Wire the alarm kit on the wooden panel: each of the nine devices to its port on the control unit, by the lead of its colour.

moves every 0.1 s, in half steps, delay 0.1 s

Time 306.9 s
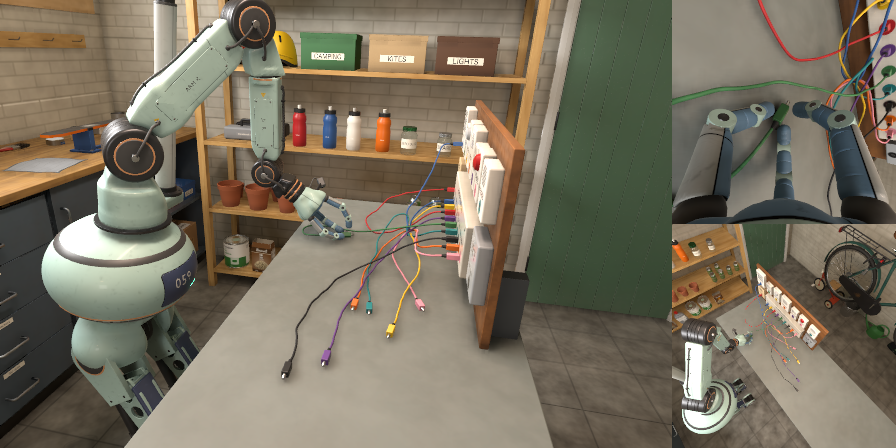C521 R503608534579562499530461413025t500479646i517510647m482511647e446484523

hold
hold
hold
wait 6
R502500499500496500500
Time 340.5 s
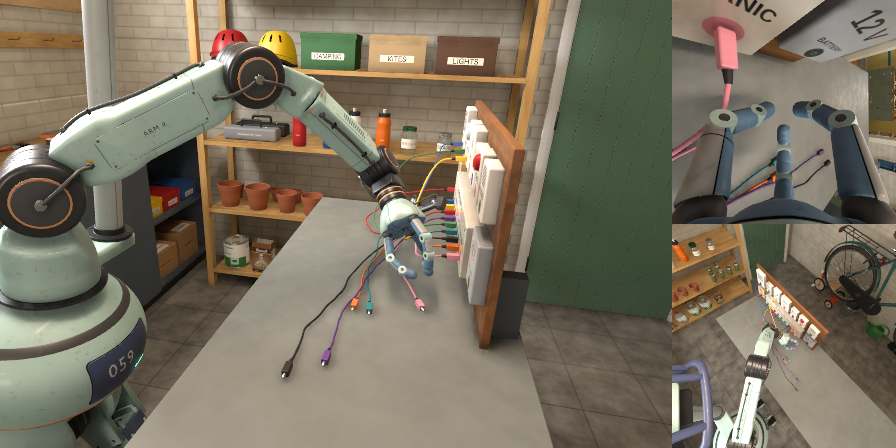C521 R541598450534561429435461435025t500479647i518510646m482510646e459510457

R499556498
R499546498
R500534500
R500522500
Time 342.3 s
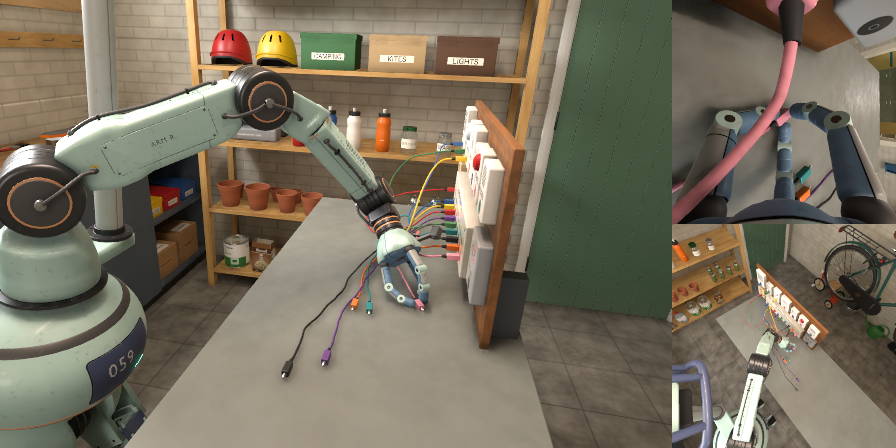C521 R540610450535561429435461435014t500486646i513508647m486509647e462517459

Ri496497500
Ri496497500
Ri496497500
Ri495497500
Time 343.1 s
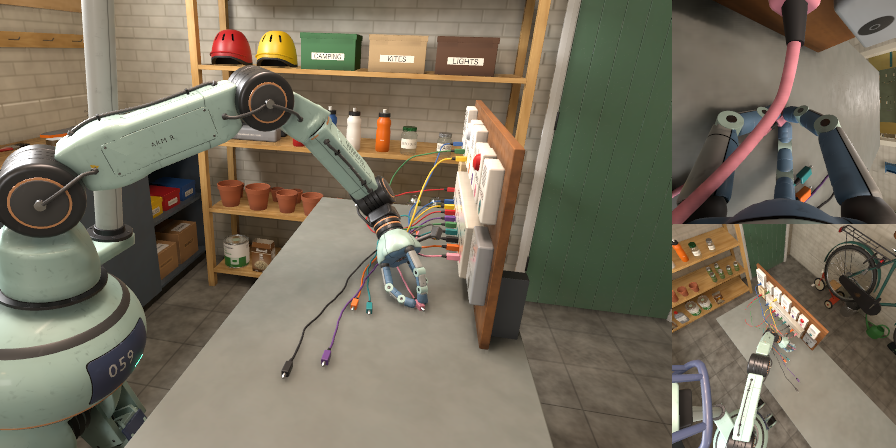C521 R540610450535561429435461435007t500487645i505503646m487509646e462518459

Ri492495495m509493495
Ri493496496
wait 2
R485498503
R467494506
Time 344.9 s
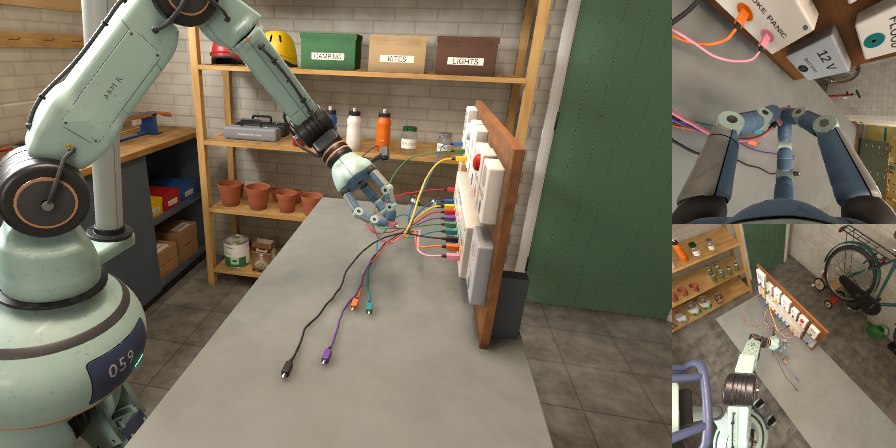C521 R525566462567562460482460410005t500487646i504502645m489508645e430473444

R560430509500460500500
R564444504500466500500
R560470499501474502500t500507496i499499499m506492495
R554488494500480500500t500508496i498499499m507491495
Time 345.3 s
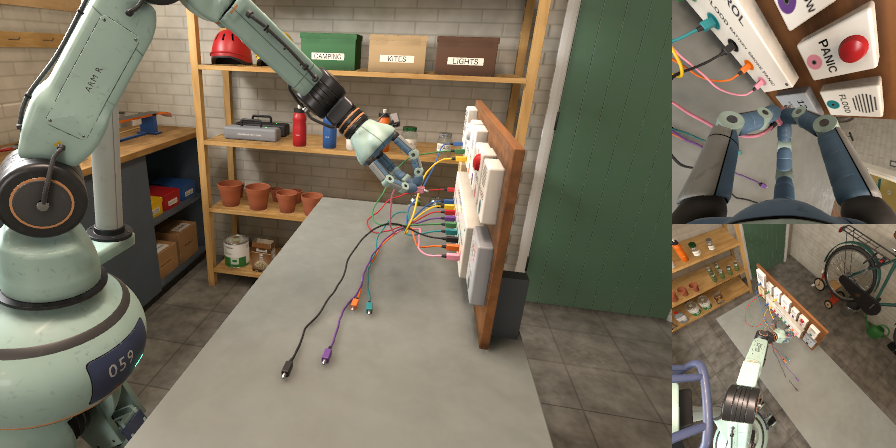C521 R539552465576562479508460409005t500487646i504502645m488508646e428470438

R546502492t500507496i499499499m506492495
R533506494502496499500i500500501m504493496
R517506496t500506497m504493497
hold
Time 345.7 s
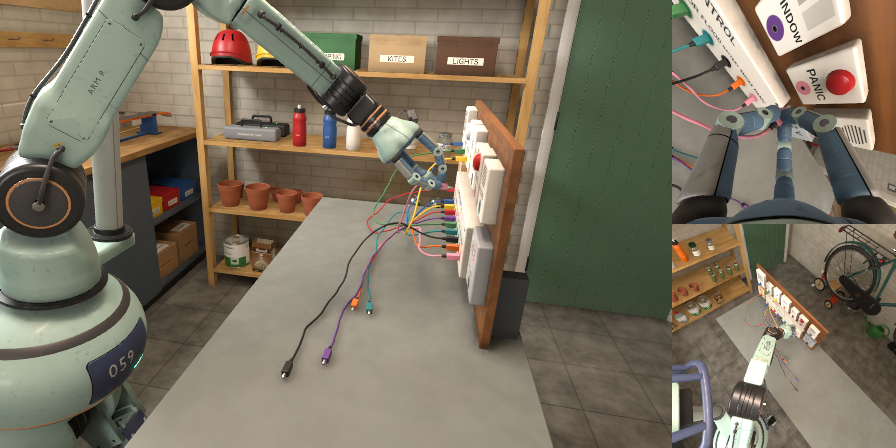C521 R547552464577562485514460409004t500487645i504502645m488508645e432472437

hold
hold
hold
hold
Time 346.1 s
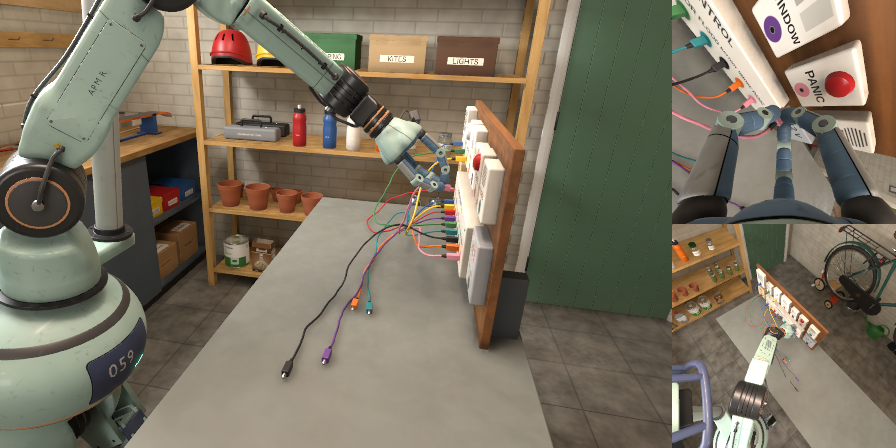C521 R547552463577562485514460409005t500487645i504502645m487507646e432472437

R509500499500498500500
R519502496499496498500
R527504493499494496500
R529502492498492494500
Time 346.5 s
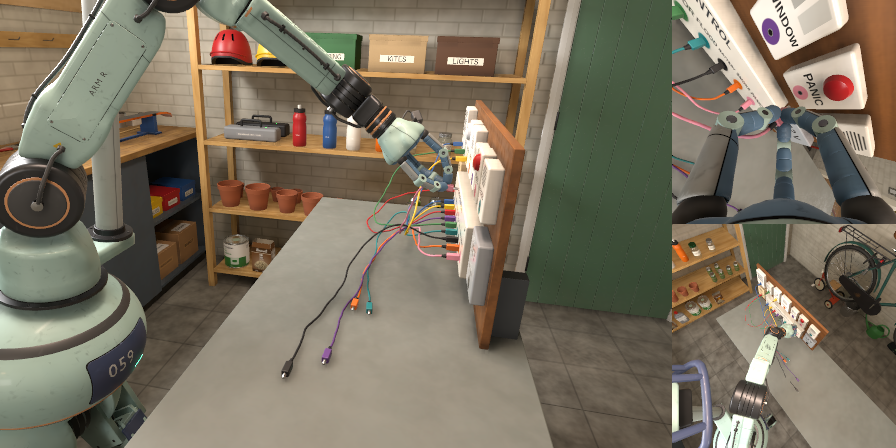C521 R550553463578561486516460410005t500487645i504502645m487507646e434474437

R527500493499494496500
R521500495500498497500
R517502496
R512500496
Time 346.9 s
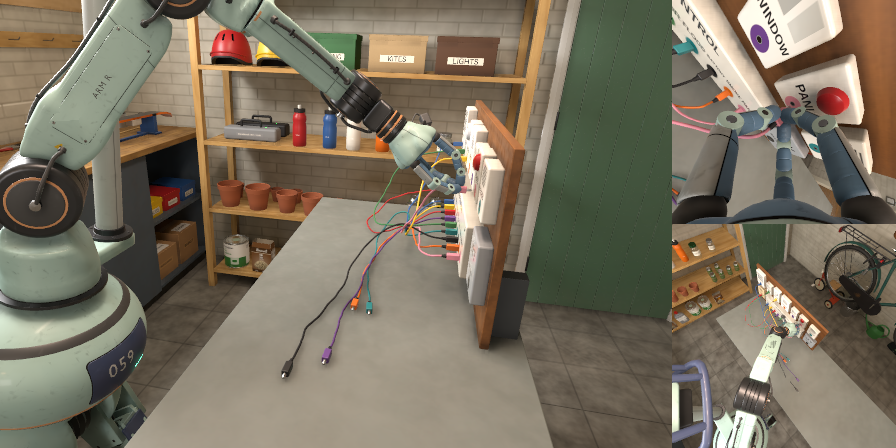C521 R556553462580559489518459411005t500487645i504502645m487507646e436476437

R509498499
R506500498500498500500i500499499m507494496
R506502498t499507497m508493495
Rt499508496i499498498m509493494
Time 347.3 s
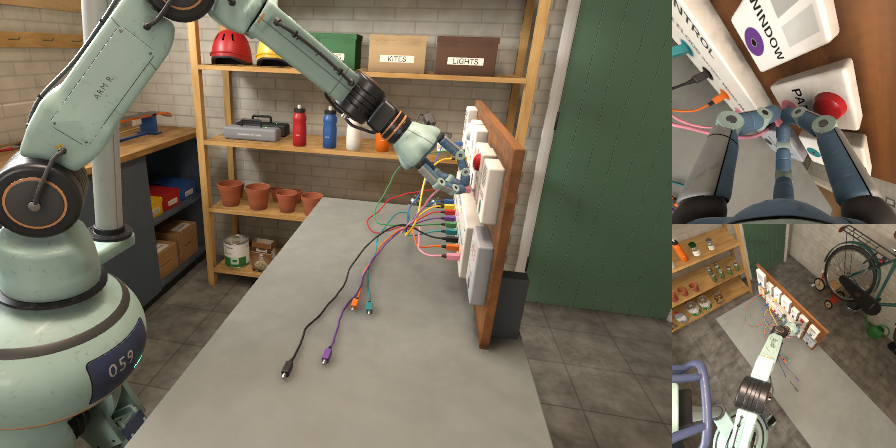C521 R557553461580559489518459411005t500487645i504501645m487506645e437476437

Rt499508496
Rt499508496m509493495
Rt499508496
Rt499510495i497497499m511492494
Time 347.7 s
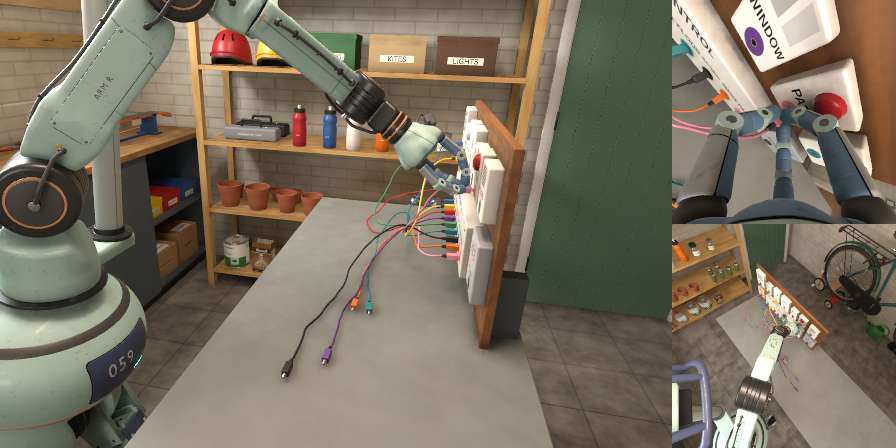C521 R557553461580559490518459411004t500487645i504501644m487506645e437476437

R508502497t499511494i496497498m512491493
R511502495t499512494m513491492
R514506495t499512494
R517508496t499512494
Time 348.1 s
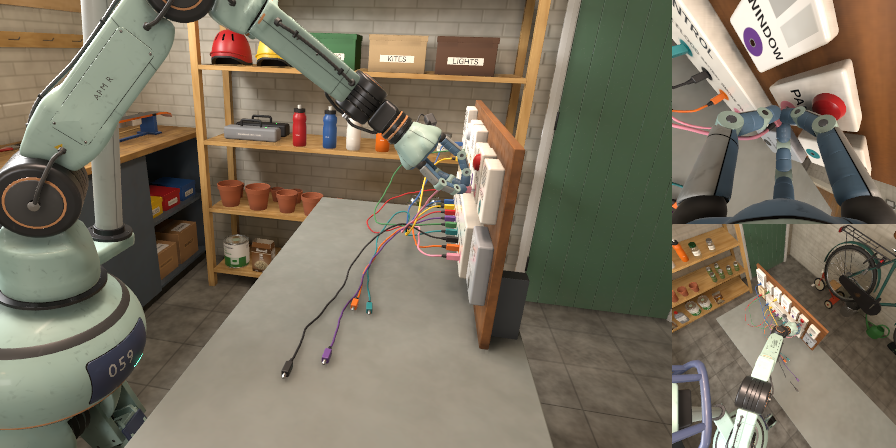C521 R558552461580558490518459411004t500487645i503500644m488506645e438476437

Rt499511494
hold
hold
hold
R505508497497502492500t499506497i499499500m507496497
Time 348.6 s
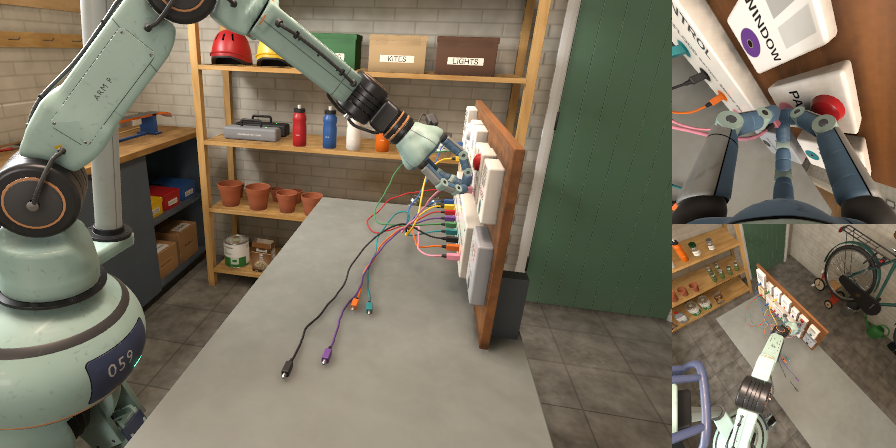C521 R558552461581558490518459411004t500487645i503500644m487506644e438477437

R499510498496506483500t500501500i500500501m501500500
R493512500496506473500t500498500i502501500m498501500
R487512502494506467500t500497500i503502500m497501500
R482512505493506466500
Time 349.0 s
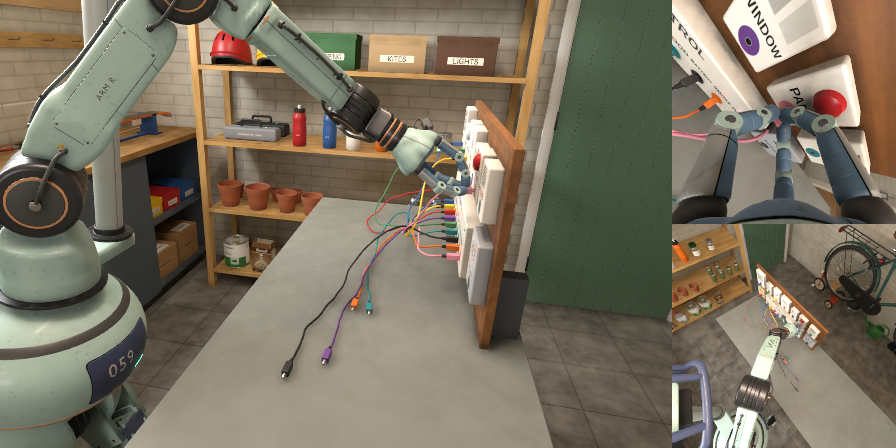C521 R557554461588546485509454411007t500485646i504500644m487507645e438477439

R479512508495506465500
R480512507495508465500m502499500
R483512507495506469500t500501500i499500499
R489508505498504480500
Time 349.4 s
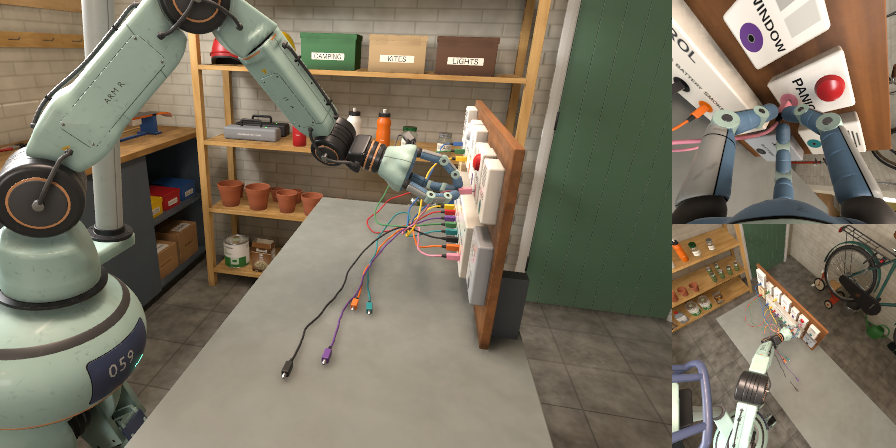C521 R553556462595522479492451413010t500484645i507502645m485507645e442481444

hold
R497500500499500498500
hold
R500500500
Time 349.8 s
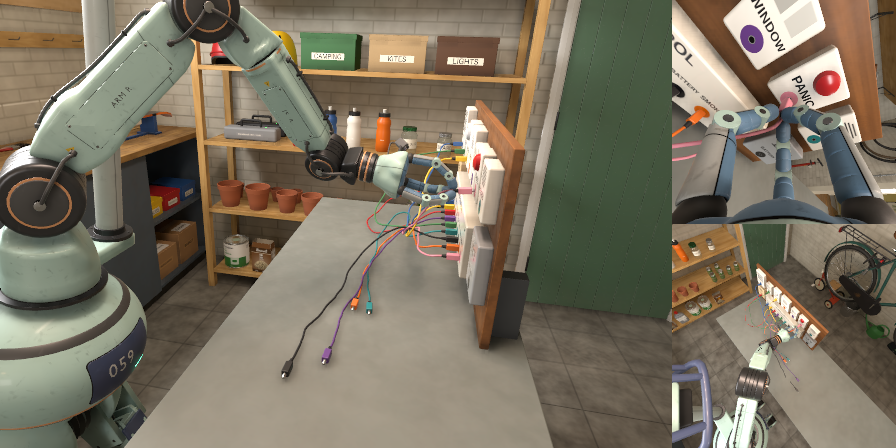C521 R552556462596516478488451414008t500484645i506502644m487506645e442482445

Rt500499500i507505501m499501500
Rt500498501i508506502m498502501
Ri508506502
Rt500503501i499501502m502500502
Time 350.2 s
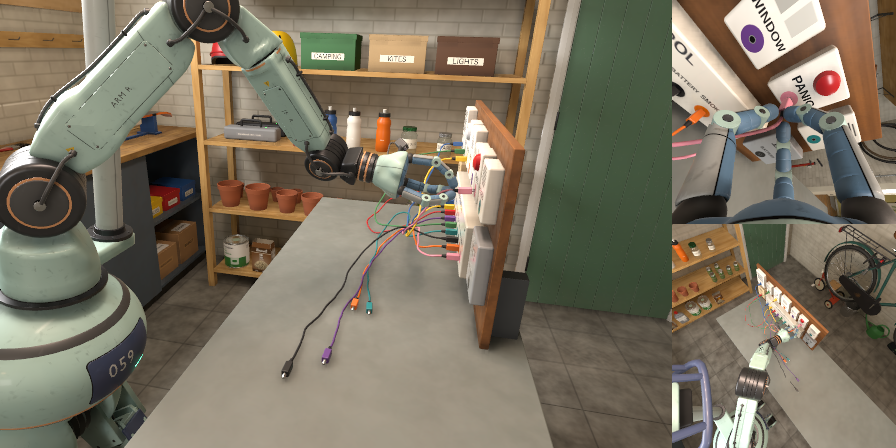C521 R552556462596516478488451414014t500483646i512506645m486507645e442482445

R500502500i498499501
R500506500t500505500
Rt500505500i496498500m505497500
R500502500t500505500i496498500m505497499
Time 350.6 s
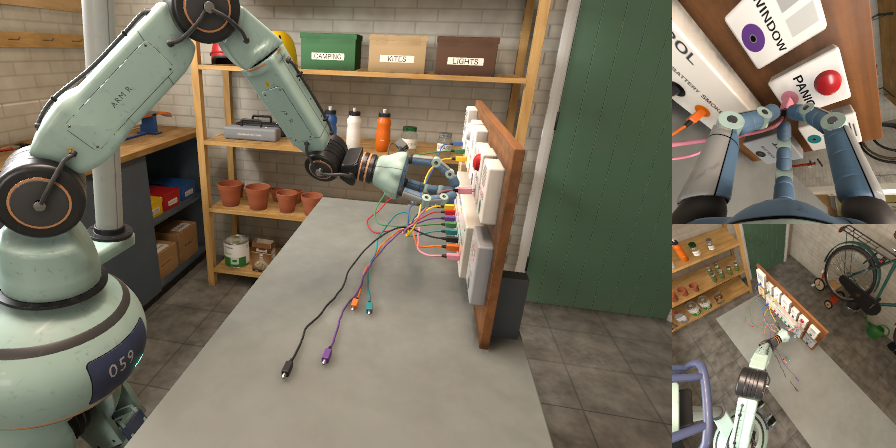C521 R552557462596516478488451414010t500487646i511506646m488507647e443483445

R500502500t500505500m505497499
Rt500503500i499500500m505497500
Rt500501499i498499499m501499499
Rt500511494i486491492m513492492
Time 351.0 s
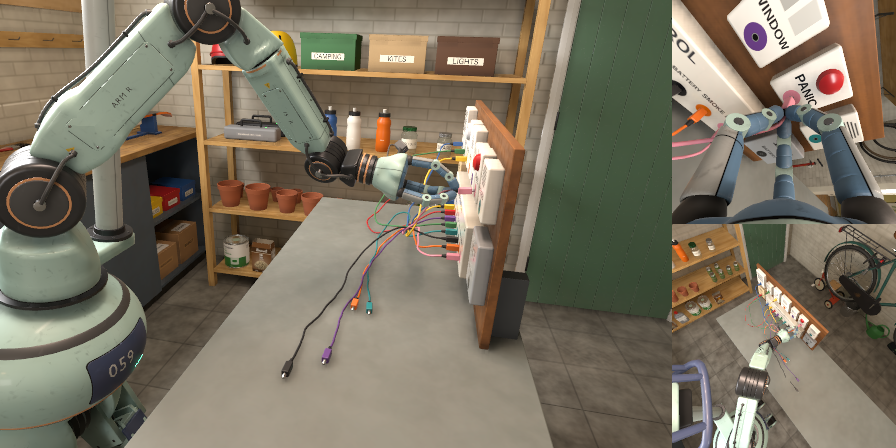C521 R552557462596516478488451414003t500490647i509506647m492505647e443483445

Rt500519489i476486483m522487483
Rt500520488i475485481m523487482
Rt500521486i473484478m526485479
Rt500523485i470482475m528483476
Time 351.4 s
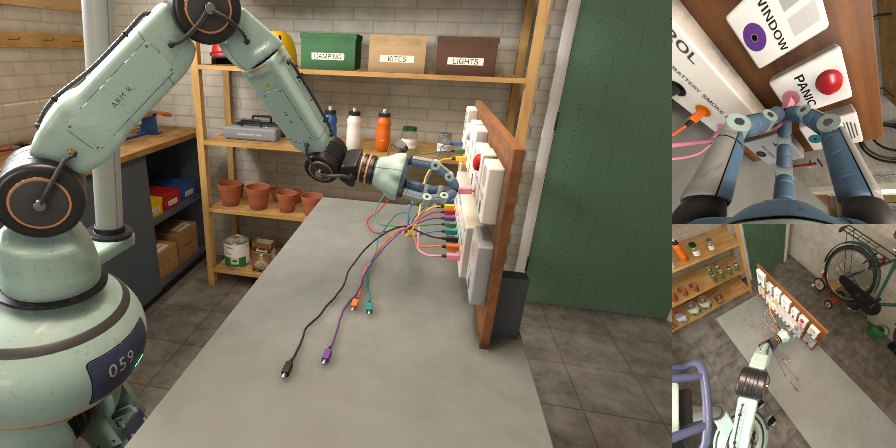C521 R552557462596515478488451414001t500492646i508506647m493505646e443483445

R502502499t500525483i468481472m531482473
R503500500
R506500501
R509500499
R512502496
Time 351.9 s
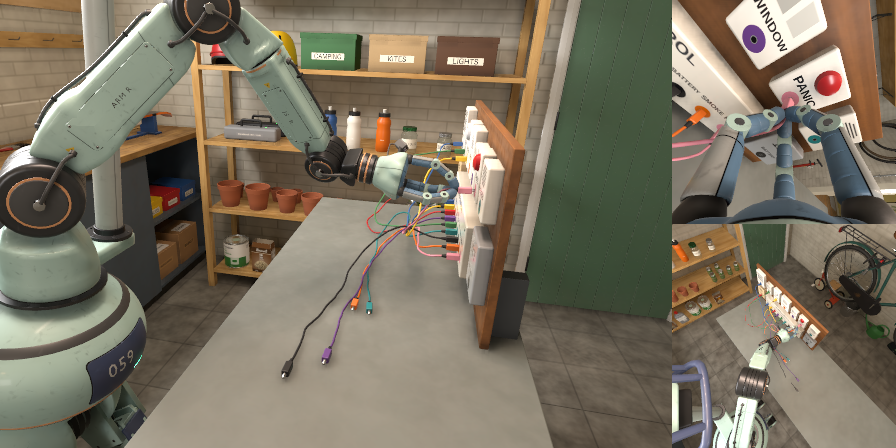C521 R552556463596515478488451414001t500493646i508506647m493505646e443483445

R517504496
R518504495
R520504493
R524506493
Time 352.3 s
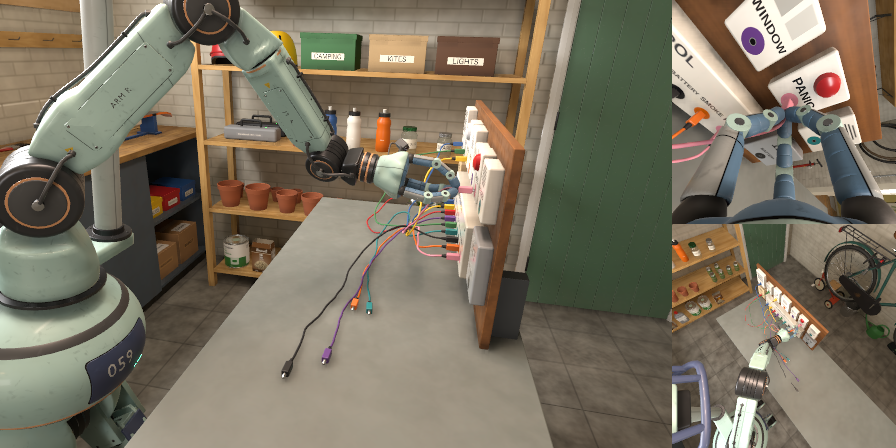C521 R553556463596515478488451414001t500493646i507506647m493505646e443483445

hold
hold
hold
hold
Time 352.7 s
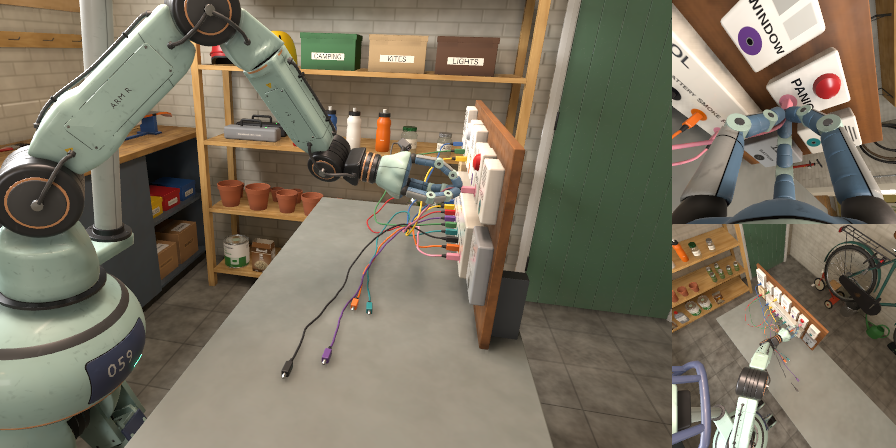C521 R554556462596515478488451414001t500493646i508506647m493505646e444484445

hold
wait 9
R513508498t500523484i470481473m529482474
R509508499t500513491i480487484m519488485
R506506498t500496498i498498496m501499496
